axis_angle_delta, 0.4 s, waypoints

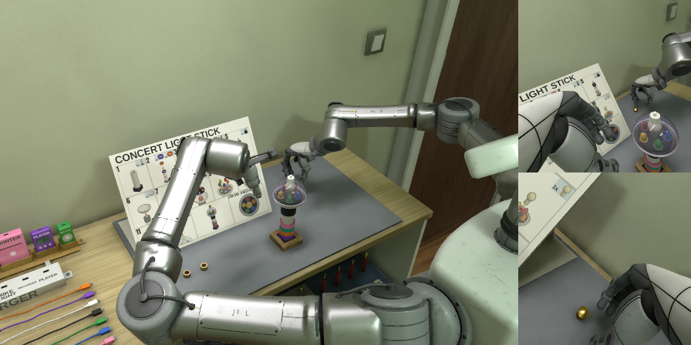R 781 -177 59, 4 1 -100, 99 10 5, 35, tips 14 24 134, 25 76 135, 6 74 135, -11 43 71. L 613 110 248, -10 -37 -92, -94 34 -3, 29, tips 15 -28 134, 26 -73 135, 6 -73 135, -11 -44 71. Base. Camera -137 686 986, 64 -50 -59, -60 -80 3

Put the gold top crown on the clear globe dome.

right position: 0.0 0.0 -0.1; rotation: -0.72 -0.69 -0.09 0.3; gripper: 3.0; thumb: 0.0 0.2 0.0; index: 0.1 -0.1 0.0; middle: 0.0 0.1 0.0; ring: 0.0 0.0 0.1
left position: 0.7 7.5 -2.4; rotation: -0.88 0.45 -0.18 15.9; gripper: 2.9; thumb: 0.0 0.0 0.0; index: 0.0 0.0 0.0; ring: 0.0 0.0 0.0
base: 0.0 0.0 0.0
